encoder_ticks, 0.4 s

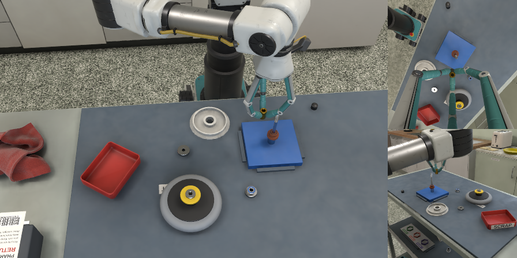R joints 107 21 -85 77 -82 101 -122, 577 -2 173, 0 0 -100, 100 -2 0, 10, tips 0 -12 198, 10 6 199, -10 6 199. Torso joints 279. Camera 1155 -205 928, -58 4 -81, 9 100 -2
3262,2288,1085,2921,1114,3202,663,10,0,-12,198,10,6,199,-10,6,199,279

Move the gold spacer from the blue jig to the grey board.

3192,2409,1060,2983,1061,3145,592,0,0,-2,195,-4,0,194,3,-1,193,279
